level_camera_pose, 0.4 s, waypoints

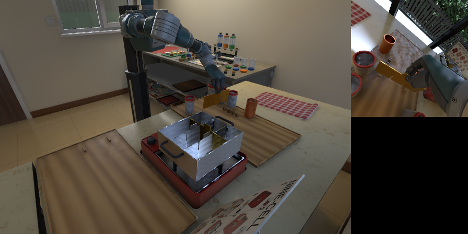R 216 378 922, 2 100 -4, 56 -5 -83, 0, tips 15 43 123, 23 53 125, 6 53 125, -10 42 56, -22 42 51. Base. Camera 1277, -1 50 86, 100 2 0
R554594481502600496556495417000t500500500i500500500m500500500r500500500l500500500 B500500500

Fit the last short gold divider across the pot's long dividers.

R554592481503600496555495417000t509546464i494473484m498475483l501499501
